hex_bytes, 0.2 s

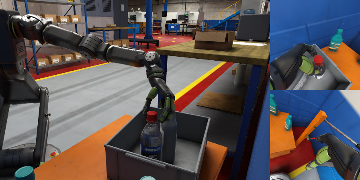R -566 80 581, 0 100 0, 18 0 -98, 96, tips 15 -12 123, 21 106 124, 4 106 125, -13 107 122, -28 104 102. L 67 308 606, -36 84 -40, -75 0 66, 50, tips 17 -14 124, 24 -78 126, 8 -79 126, -10 -42 58, -22 -41 53. Camera 1094, 0 33 94, 100 0 0

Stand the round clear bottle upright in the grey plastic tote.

7FF8008008008008000008008008008008008008008008008008008008008008008197FA72C8008008004F37F37F780480080080080080080080180882D80580E823
